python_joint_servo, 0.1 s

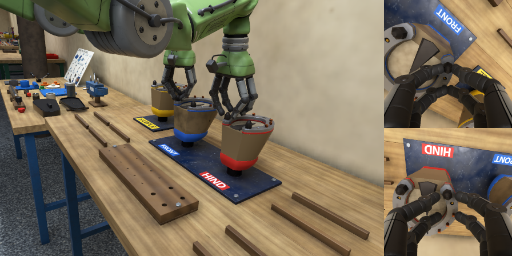R joints -16 -2 54 56 134 127 52, 543 -69 168, 11 2 -99, -14 99 0, 21, tips 18 -19 146, 18 18 146, -18 18 147, -18 -18 147. L joints -8 -11 66 50 39 -124 -2, 534 154 164, 9 7 -99, -61 79 0, 7, tips 18 11 146, 18 -12 146, -18 -6 143, -18 5 143. Torso joints 816. Base. Camera 58 -527 346, 58 74 -33, 80 -60 6
right.servo_j([-0.277, -0.037, 0.945, 0.979, 2.341, 2.219, 0.914])
right.gripper.move(0.021)
right.move_thumb(0.018, -0.019, 0.146)
right.move_index(0.018, 0.018, 0.146)
right.move_middle(-0.018, 0.018, 0.147)
right.move_ring(-0.018, -0.018, 0.147)
left.servo_j([-0.142, -0.185, 1.151, 0.865, 0.677, -2.173, -0.028])
left.gripper.move(0.007)
left.move_thumb(0.018, 0.011, 0.146)
left.move_index(0.018, -0.012, 0.146)
left.move_middle(-0.018, -0.006, 0.143)
left.move_ring(-0.018, 0.005, 0.143)
torso.move(0.816)
base.move(0.000, 0.000, 0.000)

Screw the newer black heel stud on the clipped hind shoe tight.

right.servo_j([-0.267, -0.061, 1.000, 0.931, 2.414, 2.194, 0.409])
right.move_index(0.018, 0.019, 0.146)
right.move_middle(-0.018, 0.019, 0.147)
right.move_ring(-0.018, -0.019, 0.147)
left.servo_j([-0.132, -0.180, 1.096, 0.939, 0.723, -2.167, -0.519])
left.gripper.move(0.000)
left.move_thumb(0.018, -0.002, 0.140)
left.move_index(0.018, 0.009, 0.136)
left.move_middle(-0.018, 0.007, 0.137)
left.move_ring(-0.018, -0.008, 0.137)
